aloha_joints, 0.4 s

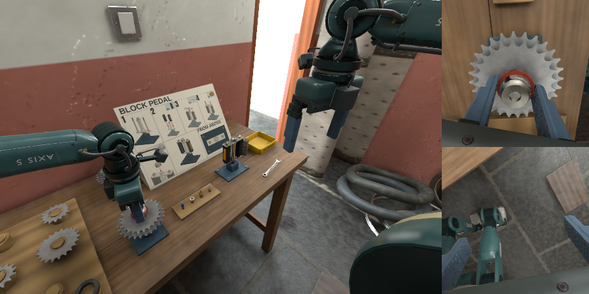R joints -6 116 27 117 -58 95 -144, 335 -344 304, 0 0 -100, 0 -100 0, 110. L joints 100 14 -108 86 -79 75 -20, 478 25 106, 1 0 -100, -100 -3 -1, 40. Torso joints 362. Base. Camera 110 -37 509, 75 -34 -56, -41 -91 0
[1.750, 0.252, -1.887, 1.503, -1.384, 1.316, -0.341, 0.37, -0.105, 2.020, 0.465, 2.039, -1.016, 1.651, -2.519, 1.00, 0.362, 0.000, 0.000, 0.000]

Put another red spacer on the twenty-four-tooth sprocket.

[1.732, 0.250, -1.898, 1.500, -1.399, 1.301, -0.339, 0.28, -0.105, 2.021, 0.465, 2.039, -1.016, 1.651, -2.519, 1.00, 0.362, 0.000, 0.000, 0.000]
